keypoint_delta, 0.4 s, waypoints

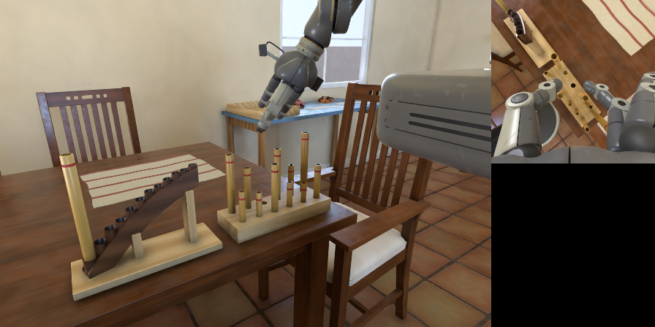R 45 136 731, -52 85 9, 15 -1 99, 38, tips 0 -32 176, 30 122 159, 0 30 178, -30 122 159. Camera 402, -1 32 95, 100 3 0

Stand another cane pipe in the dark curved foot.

R619519572494500519518502522t500499500i500503497m500501500r500503497
